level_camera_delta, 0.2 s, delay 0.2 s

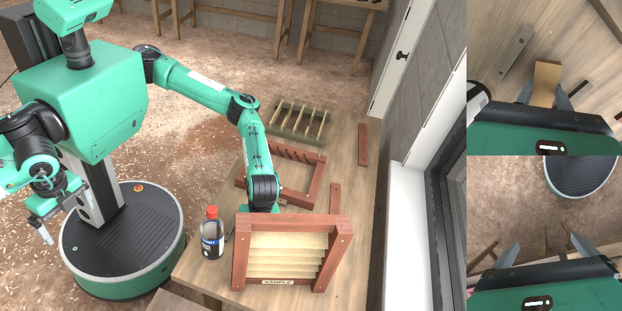R -375 655 466, 0 100 0, 48 0 88, 110. L 101 837 566, 0 100 1, 99 0 14, 44. Base. Camera 859, 2 67 74, 100 -4 0

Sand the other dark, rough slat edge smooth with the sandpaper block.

R500500500500500500500 L499489500499500501490 B500500500
